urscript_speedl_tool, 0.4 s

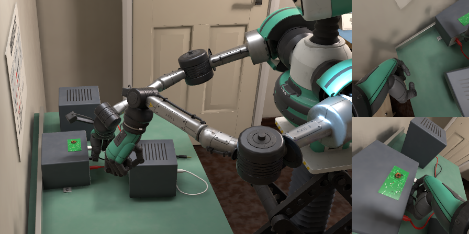R -221 892 1287, -14 98 -16, -14 14 98, 1, tips 15 35 106, 19 57 109, 6 45 63, -11 43 56, -22 42 50. L -88 756 1044, 32 94 13, 86 -34 37, 10, tips 17 -29 107, 17 -65 108, 7 -44 74, -10 -40 66, -21 -39 60. Base. Camera 1710, 2 49 87, 100 -5 0

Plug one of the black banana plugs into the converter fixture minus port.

speedl(in_tool([-0.001, -0.001, 0.000, 0.00, 0.00, 0.00]), a=5) # right
rq_move(222) # right
set_thumb([0.001, -0.016, 0.002]) # right
set_index([-0.003, 0.023, -0.001]) # right
set_middle([0.000, -0.003, 0.015]) # right
set_ring([0.000, -0.004, 0.011]) # right
set_little([0.000, -0.005, 0.009]) # right
speedl(in_tool([0.000, 0.000, 0.000, 0.00, 0.00, 0.00]), a=5) # left
rq_move(226) # left
set_thumb([0.000, 0.000, 0.000]) # left
set_index([0.000, 0.000, 0.000]) # left
set_middle([0.000, 0.000, 0.000]) # left
set_ring([0.000, 0.000, 0.000]) # left
set_little([0.000, 0.000, 0.000]) # left
set_base([0.000, 0.000, 0.000])
